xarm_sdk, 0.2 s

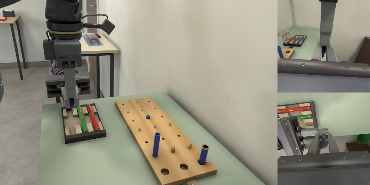R 370 -195 163, 0 0 -100, -1 -100 0, 22. L 370 -197 135, 0 -100 0, -100 0 -1, 10. Base. Camera 347 -657 374, 35 83 -43, 93 -36 6
right.set_servo_cartesian([370.0, -195.1, 162.9, -179.8, 0.2, -0.6])
right.set_gripper_position(167)
left.set_servo_cartesian([370.3, -197.2, 135.3, -95.8, -89.7, -174.4])
left.set_gripper_position(78)
base.move(0.0, 0.0, 0.0)

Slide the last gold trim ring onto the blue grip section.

right.set_servo_cartesian([369.9, -194.7, 163.1, -179.8, 0.2, -0.6])
right.set_gripper_position(204)
left.set_servo_cartesian([370.4, -197.0, 135.3, -93.1, -89.7, -177.1])
left.set_gripper_position(1)
base.move(-0.2, -0.2, 0.0)
